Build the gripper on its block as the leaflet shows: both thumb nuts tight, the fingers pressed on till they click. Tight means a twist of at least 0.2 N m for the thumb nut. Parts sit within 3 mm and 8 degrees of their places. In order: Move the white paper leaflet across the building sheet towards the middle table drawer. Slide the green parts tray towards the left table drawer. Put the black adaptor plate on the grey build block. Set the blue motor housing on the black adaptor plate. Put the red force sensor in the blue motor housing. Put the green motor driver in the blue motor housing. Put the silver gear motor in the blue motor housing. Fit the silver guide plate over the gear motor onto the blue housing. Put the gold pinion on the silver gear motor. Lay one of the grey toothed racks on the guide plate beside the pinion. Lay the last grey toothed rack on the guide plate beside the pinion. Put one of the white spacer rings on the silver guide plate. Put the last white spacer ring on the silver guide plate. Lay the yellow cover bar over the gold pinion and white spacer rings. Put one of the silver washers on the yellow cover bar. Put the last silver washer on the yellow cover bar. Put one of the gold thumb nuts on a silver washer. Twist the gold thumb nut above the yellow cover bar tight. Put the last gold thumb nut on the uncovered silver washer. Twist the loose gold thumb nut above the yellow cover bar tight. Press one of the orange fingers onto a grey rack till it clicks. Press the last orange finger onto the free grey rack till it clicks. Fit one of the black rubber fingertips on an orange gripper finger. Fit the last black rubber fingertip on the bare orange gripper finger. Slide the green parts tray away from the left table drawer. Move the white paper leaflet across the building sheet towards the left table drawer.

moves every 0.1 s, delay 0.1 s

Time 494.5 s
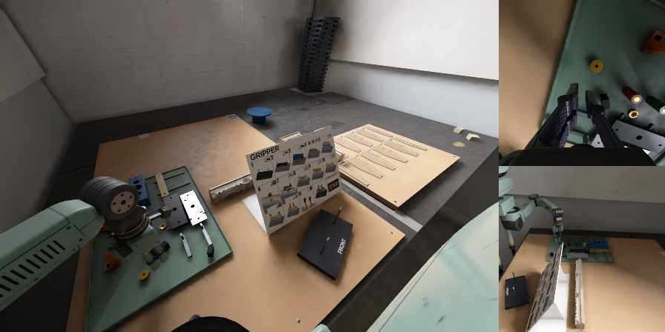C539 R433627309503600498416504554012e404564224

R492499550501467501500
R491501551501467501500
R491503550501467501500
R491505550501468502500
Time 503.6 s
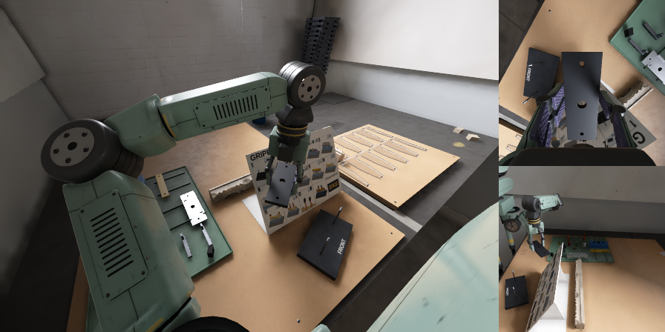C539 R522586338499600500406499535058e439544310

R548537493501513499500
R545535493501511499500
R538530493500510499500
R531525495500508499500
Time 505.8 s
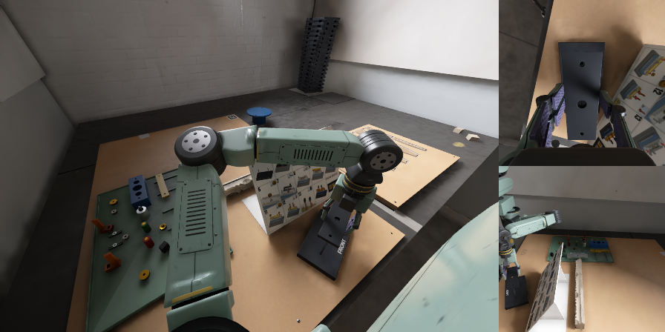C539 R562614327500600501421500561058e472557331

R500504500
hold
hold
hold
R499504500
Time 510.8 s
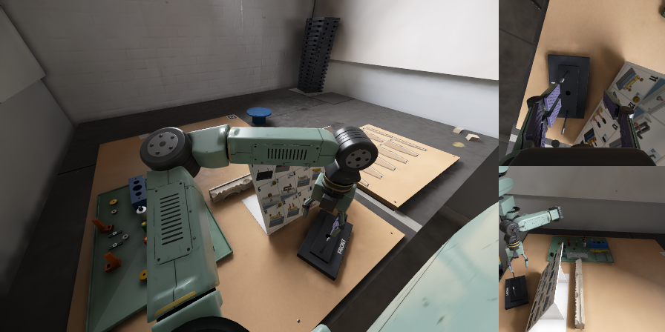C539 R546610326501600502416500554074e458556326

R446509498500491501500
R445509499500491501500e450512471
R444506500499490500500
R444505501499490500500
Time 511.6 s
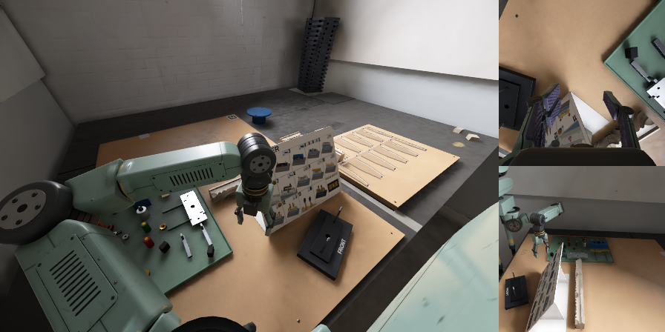C539 R498615326501600501404500527074e416564296

R445505509499490501500e475516458
R447505511500490501500
R447505513500490501500e486501462
R446505515500490501500e490490462
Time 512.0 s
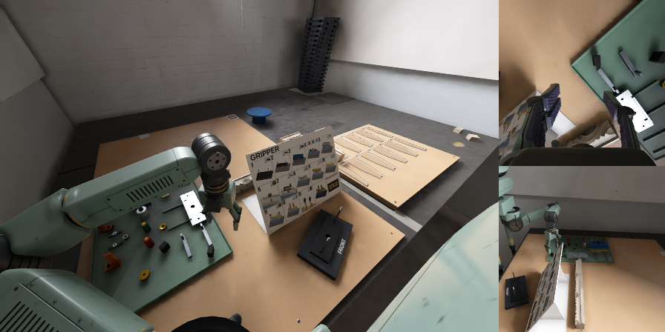C539 R474617330500600501401500512074e405571277

R446505516500490501500e493494469
R449505517500490501500
R449505519500490500500
R448505521500490500500
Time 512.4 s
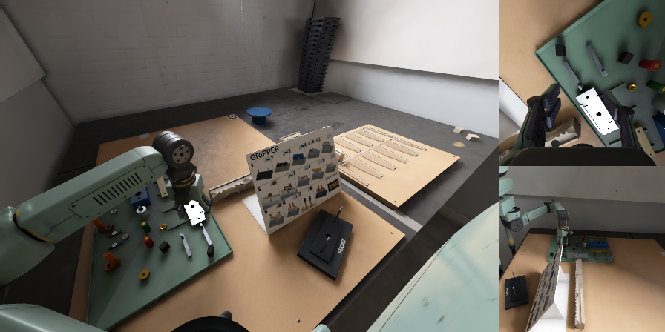C539 R451619337500600500400500496074e401569263

R448504523501490501500
R451504523501490501500
R452505525500490501500
R453505527500490501500
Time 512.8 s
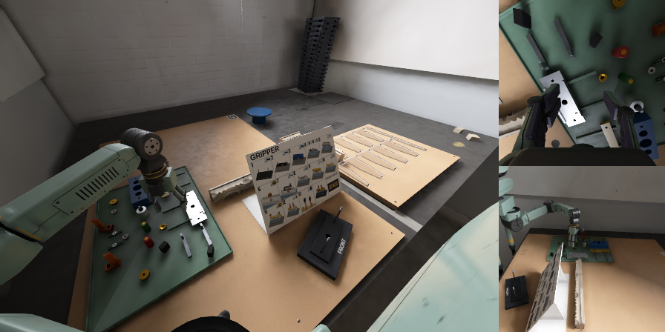C539 R428621347501600500402501481074e400571261

R453505528501490501500
R454505529501491501500
R454505531500491501500
R456506532500491501500
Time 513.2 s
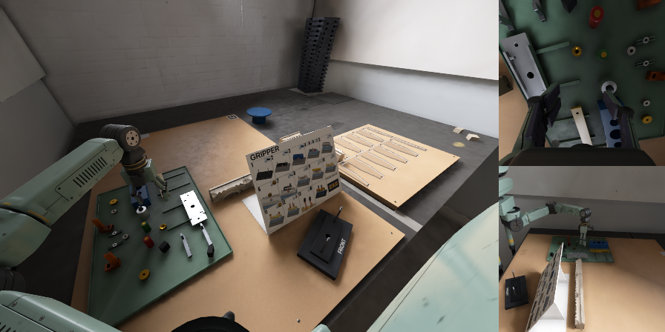C539 R407623359501600500406501467074e402572268

R457506533501491501500
R456507535501490501500
R461507534501491502500
R468506530501493502500
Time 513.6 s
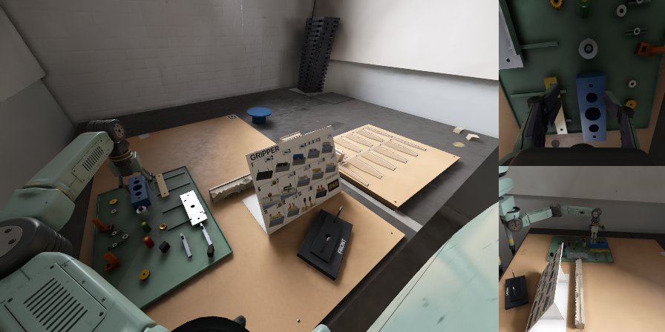C539 R387625373502600499412501453074e407574283

R476504524501495502500
R485503516501496501500
R492501510
hold
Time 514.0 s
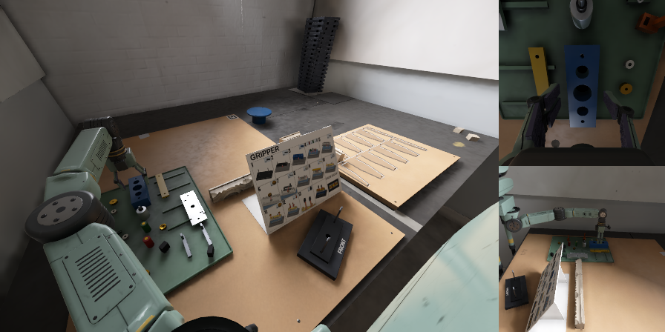C539 R378627381501600500415501447074e416575299

hold
R500500501500500501500
hold
hold
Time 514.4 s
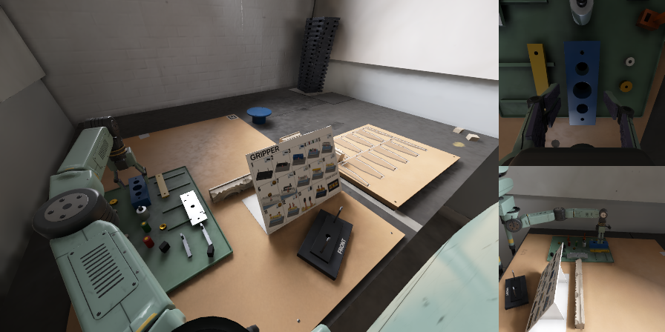C539 R377627382500600500415500447074e417575301

hold
hold
R500509499500500501500
R500517498
R500520499
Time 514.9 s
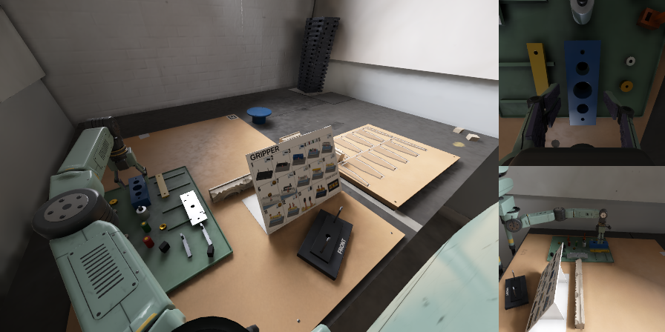C539 R377628382499600500415500447074e417576300

R501517500500499500500
R501513500
R500507500
R500503500
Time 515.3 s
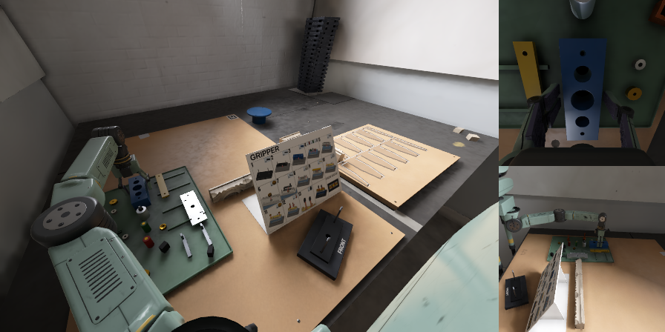C539 R378636381499600500416499446074e415579299

hold
hold
R500500500500500500471
hold
hold
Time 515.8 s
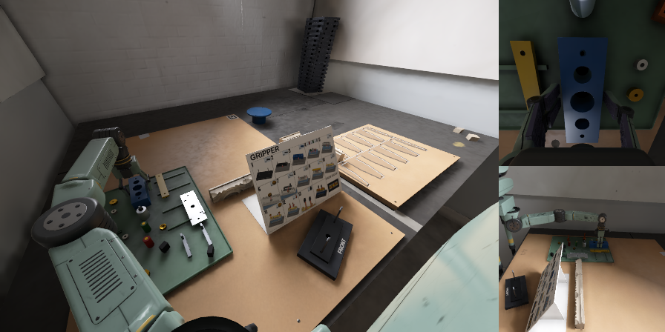C539 R378637381499600500416499446073e415580299

hold
hold
hold
hold
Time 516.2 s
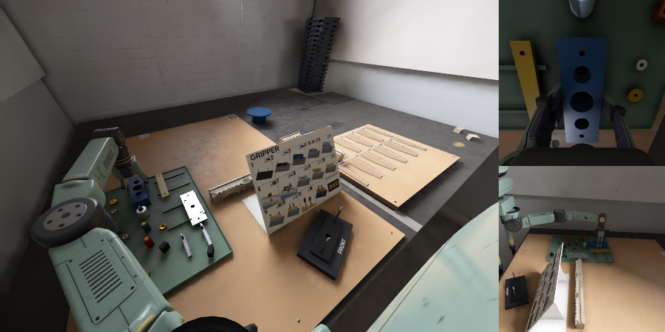C539 R378637381499600500416499446058e415580299

hold
hold
hold
R500491500
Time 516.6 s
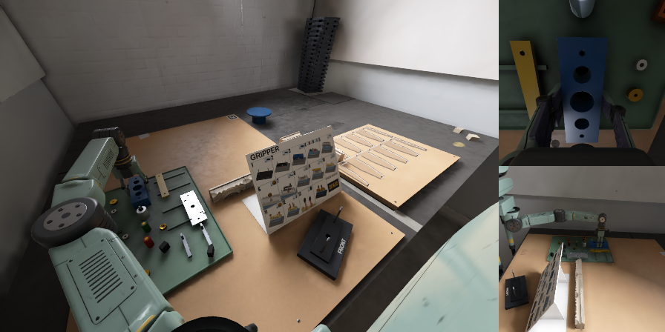C539 R378637381499600500416499446058e415580299

R501480500500502500500
R508467498500506500500
R519460495500513500500
R531463492500522500500
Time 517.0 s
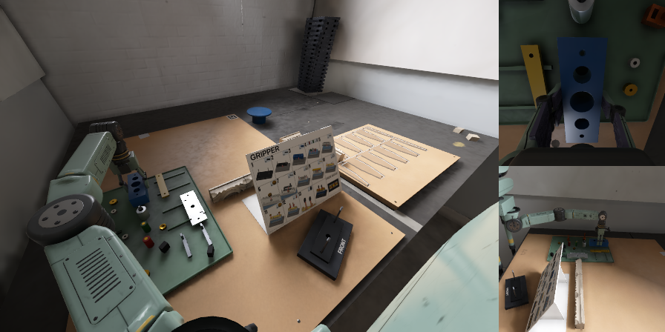C539 R379629381499600500414499450058e415576298

R542467489500530500500
R547469488500533499500
R548469487499534499500e494489485
R547469488499533499500
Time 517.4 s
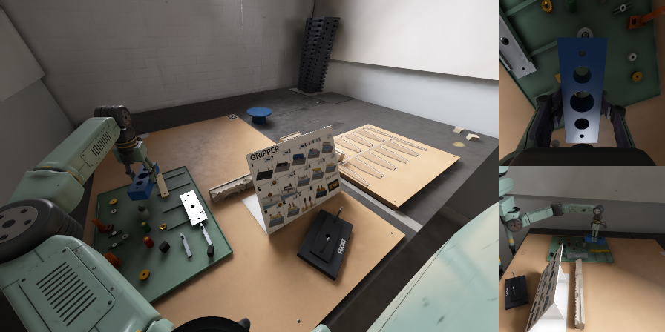C539 R396615377498600501401498489058e410568288

R549469488499534499500
R548469488499534499500e502479491
R547469489500534499500e504476493
R548469488500534499500e505480497
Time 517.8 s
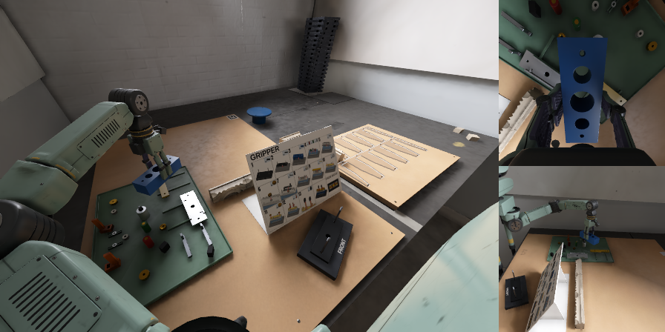C539 R417602372499600501408499539058e410562284

R548470488499533499500
R548469488499534500500
R549468488500535500500
R549468488500534499500
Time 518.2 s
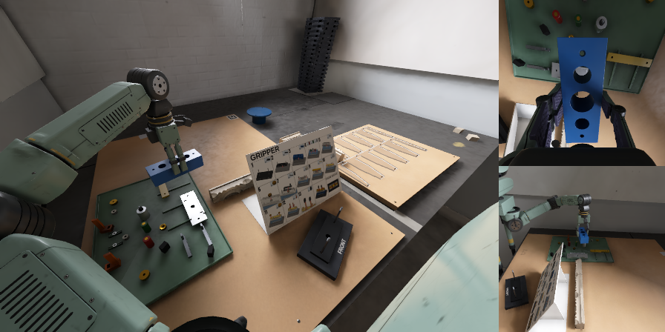C539 R438589366499600501439499579058e412554283

R549468488499534499500
R548468489499534500500
R547469489500533500500
R548475488500534499500
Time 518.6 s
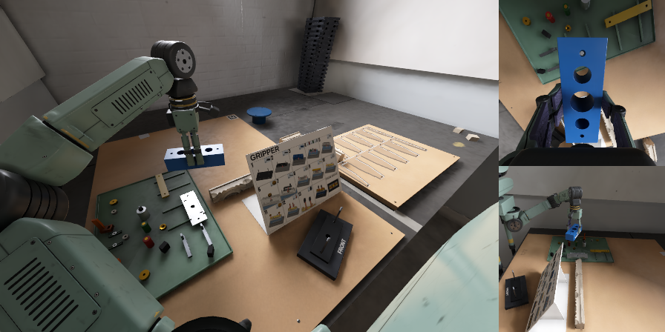C539 R459576361500600501487499599058e417549289

R547485488499533499500
R548493489500534500500e516494517
R548499488500534500500e516490513
R548500488500533500500e517495516
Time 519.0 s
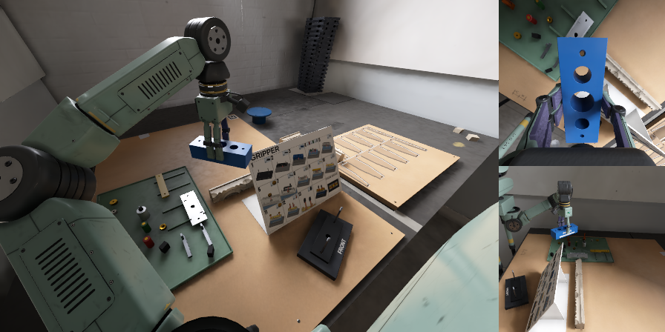C539 R480569356500600501538500593058e424546296

R548499488500533499500e519501522
R546496488499533499500e522502524
R546495488499533500500
R547502488500533500500
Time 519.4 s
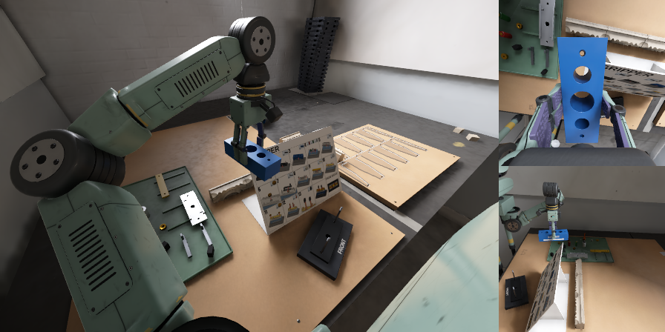C539 R501568351500600500579500562058e432545305

R548512488500533499500
R546525489500532499500
R543534490500531500500e520507517
R542540489500530500500e520507515
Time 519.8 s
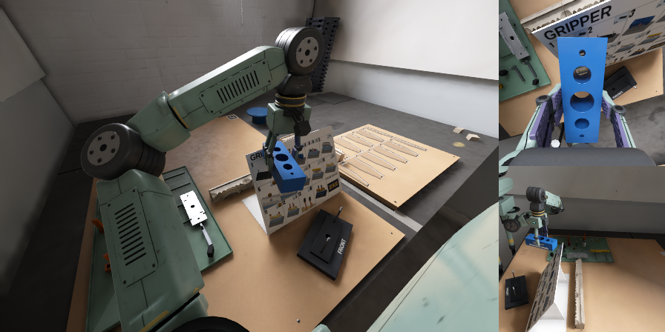C539 R522574346500600500599500516058e444550317

R541541489500529499500e522517519
R542542490500529499500e526522521
R540538490500528500500
R536533490500525500500
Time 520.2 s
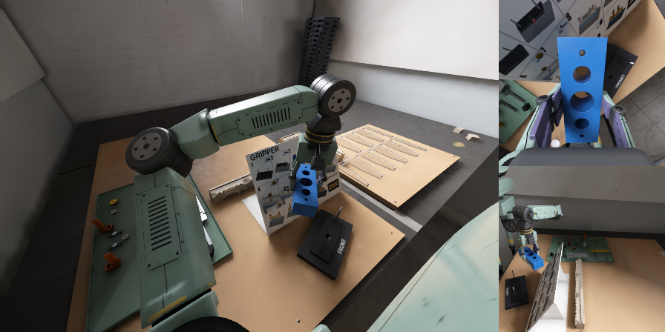C539 R540593341500600499595500470058e455556325

R528526493500520499500
R519518495500514499500
R512511497500508499500
R505504499501503500500
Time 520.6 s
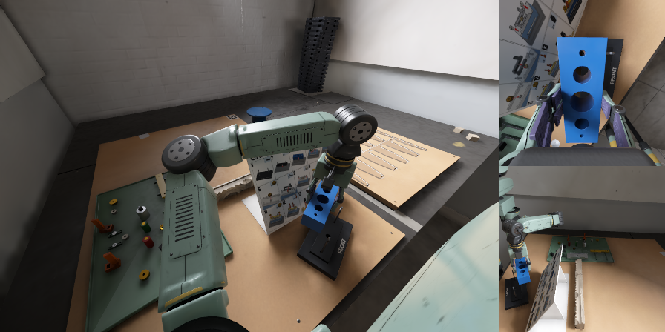C539 R553605338500600499581500442058e465563331

hold
R500498500500500500500
hold
hold
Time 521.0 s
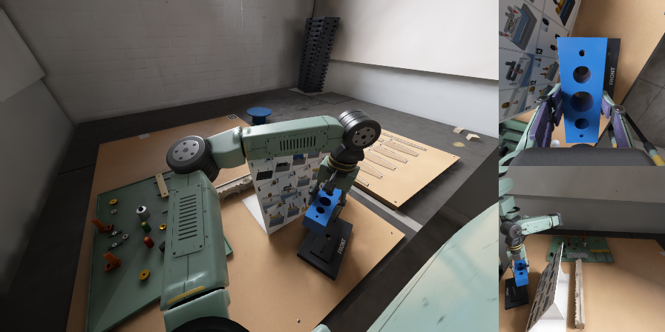C539 R554606338500600500579500439058e466563331

hold
hold
R506499495
R513500489
R518501485500499499500
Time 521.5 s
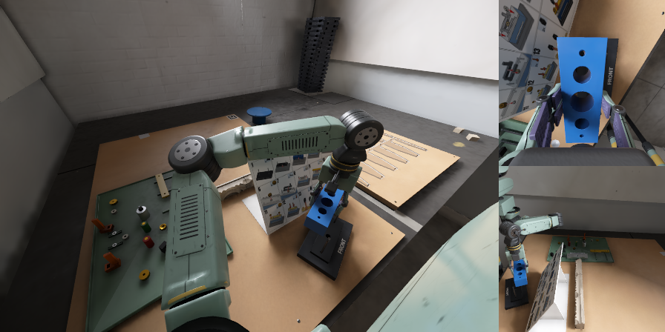C539 R556606336500600500579500439058e467563332

R520501484
R515502488
R509503493
R504504497
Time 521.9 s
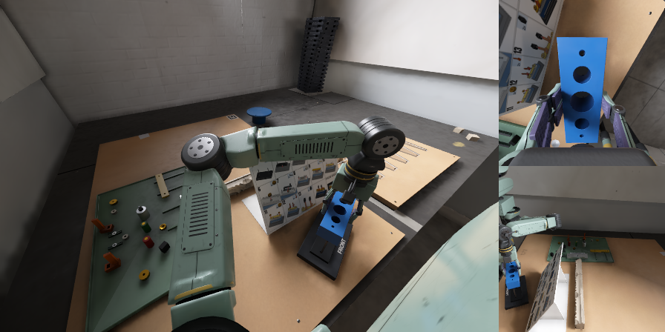C539 R563608331501600500580499440058e473563333

R501505499
R500504500
R500503500
hold
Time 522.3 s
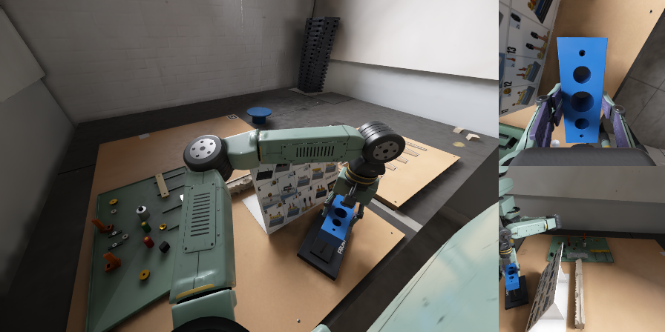C539 R564610330501600500580499440058e474564333

hold
hold
R500503500
R500507500
R500507500
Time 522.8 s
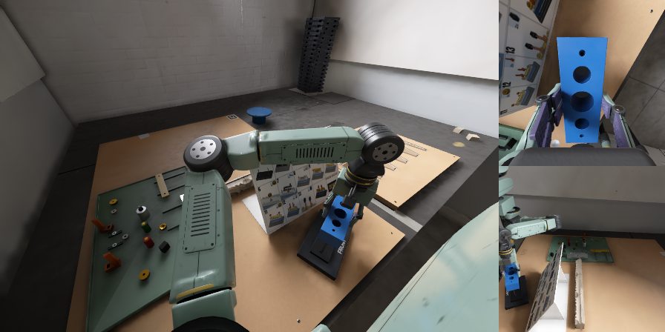C539 R564611330501600500580499440058e474564333

R500506499
R500504499
hold
hold
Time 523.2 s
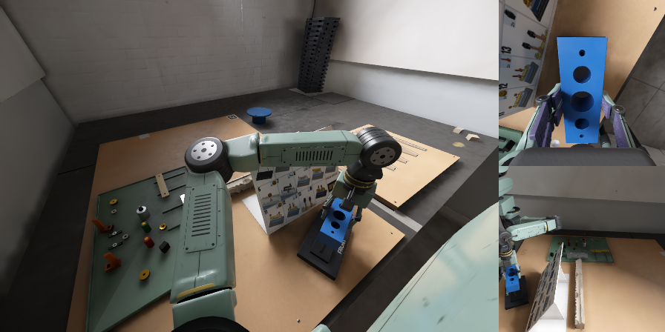C539 R564613330501600500580499440058e474565334

R499502500
R499501501
R499500502
R499500503500500500500
hold
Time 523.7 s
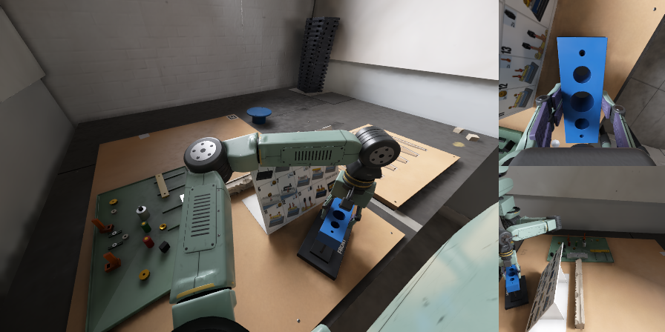C539 R564613330501600499580499440058e474565334

hold
R500500501
R500500499
R500500497
R500500496
hold
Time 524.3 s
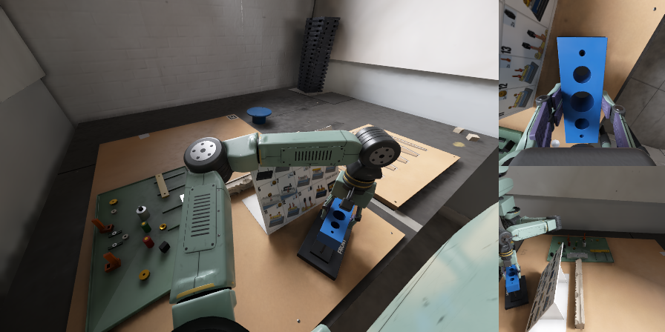C539 R564613330501600500580499440058e474565334

hold
R500500500
R500501501
R499501502
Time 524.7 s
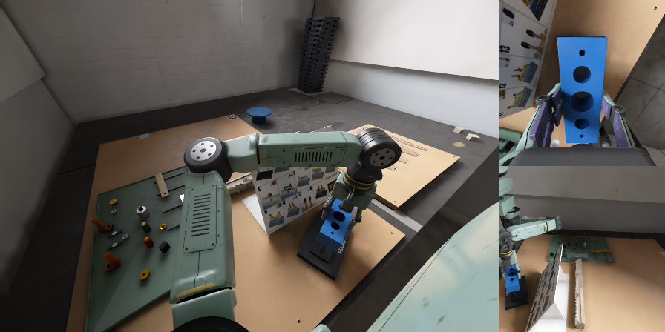C539 R564614330501600500580499440058e474565334

R500500501
hold
R500499500
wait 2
R500508500
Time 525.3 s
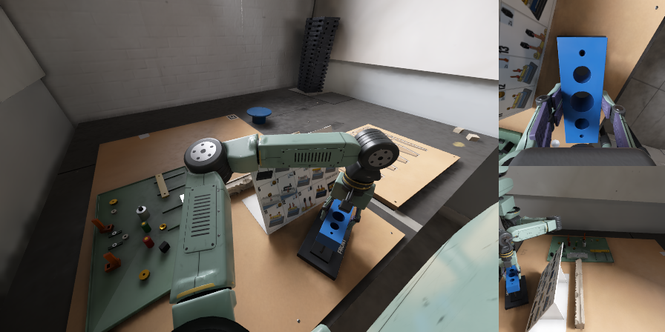C539 R564615330501600499580499440058e474566334

R500517500
R500525500
R500528499
R500524500
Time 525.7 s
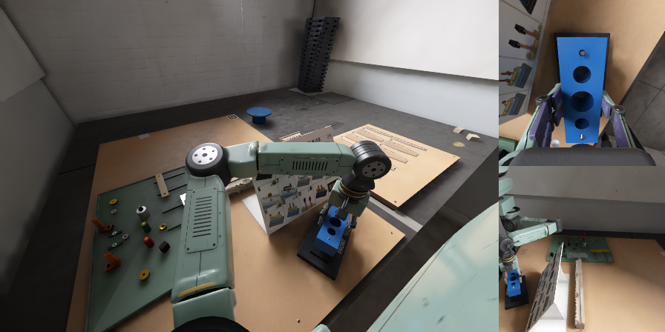C539 R564624330501600499580499440058e473570334

R500517500
R500511499
R500506500
hold
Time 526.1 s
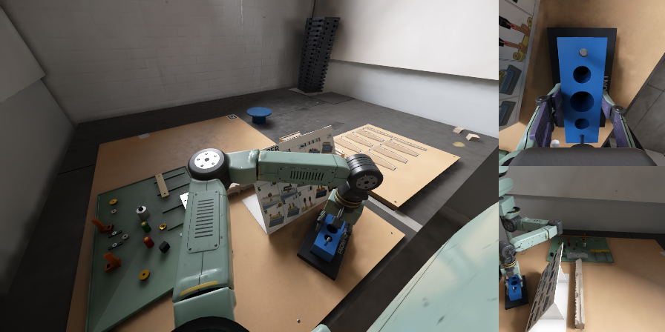C539 R564631330501600499580499440058e473574335

hold
R500501500500500500514
R500501500500500500505
hold
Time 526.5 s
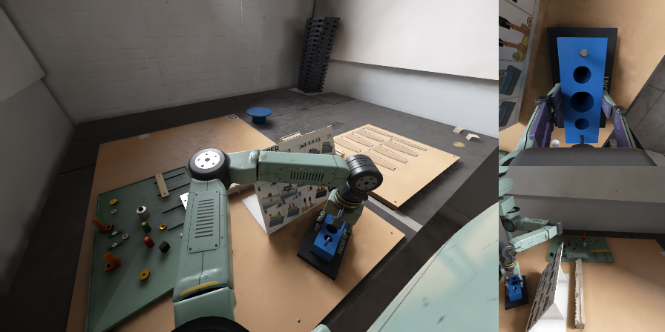C539 R564632330501600500580499440062e473574335

hold
R500495499
R500486499
R498476500
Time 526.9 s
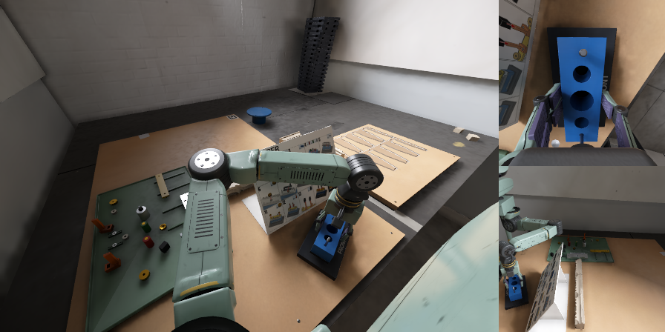C539 R564630330501600499580499440063e473574335

R496468501500499500500
R486470500500496500475
R469479499500493500500
R455490499500490500500
